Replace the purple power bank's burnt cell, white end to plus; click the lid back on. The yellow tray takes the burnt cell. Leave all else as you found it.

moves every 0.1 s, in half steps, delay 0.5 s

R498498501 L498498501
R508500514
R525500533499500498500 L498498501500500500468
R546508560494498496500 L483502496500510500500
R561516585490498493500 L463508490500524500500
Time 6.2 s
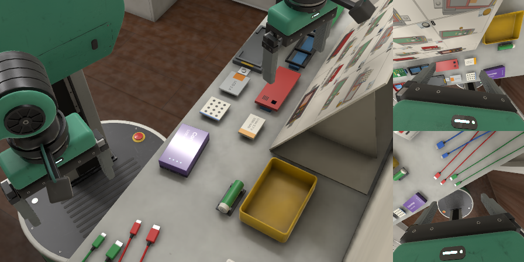C552 R445638330500600499420500439110e360598298 L533635392500600501421500438110e556594481

R561530604484496488500e601484517 L429516479500542500500
R550544609476494480500e599482522 L400522467500560500500
R531554604471492473500 L385528461497570499500
R519558603467490471500 L379532459498574501500
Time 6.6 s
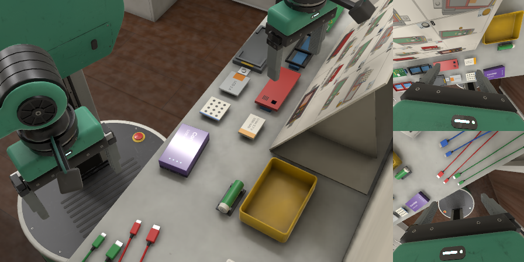C552 R450638336501600498421500439110e367597298 L532635392500600501420500440078e556594481

R514560601467490469500 L385542463500570500500e489500400
R512560602467490469500 L391550465500568500500e486506399
R511556595469490470500 L403556468498560501500e485518406
R512552591472490471500 L415558472499552503500e484524415
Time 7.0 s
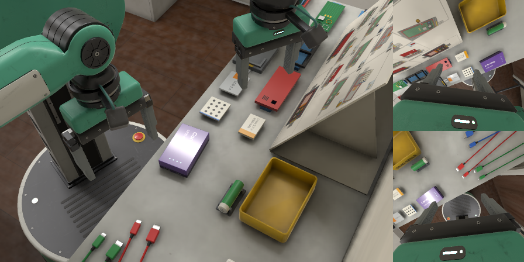C552 R461647358514597482423499436110e388594303 L514640386501600500403501475078e556593468

R508542573479492477500 L435552481499540503500
R504530553484494483500 L454540485498528501500
R499514529492498491500 L474522492498514501500
R499506512 L488508497
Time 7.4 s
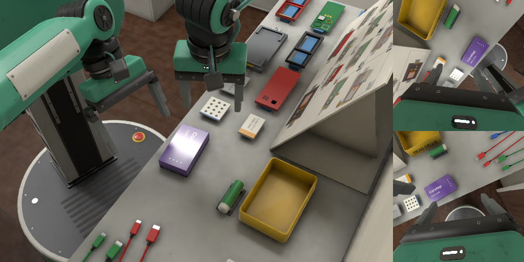C552 R464660378536585462427499431110e414592315 L492650378501600500403501523078e554594447

L496500500500500500500
hold
hold
hold
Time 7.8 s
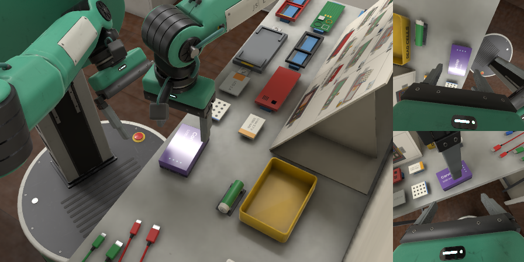C552 R466667390548574453430500428110e432593330 L483659375500600500410500544078e551598437

R496498502
R496496502 L496496502
hold
R496498500
hold
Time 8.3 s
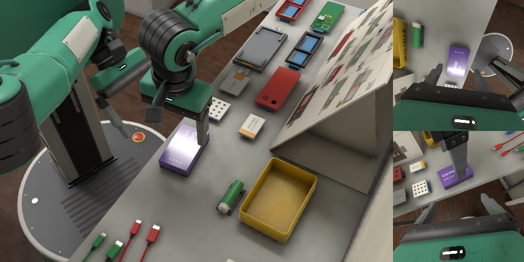C552 R466667390548575453430500428110e432594330 L482659375500600500410500544078e551598437

hold
R508502492 L501518502
R517504484 L503538503
R521506478 L503550503
R521506478 L501548502
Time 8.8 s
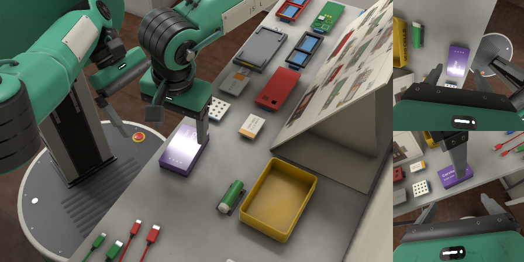C552 R466667390548575453430500428110e432593330 L482659375500600500410500544078e551598437

R522506480499498498500 L498542501
R518504481 L496534502
R509502490 L496518502
hold
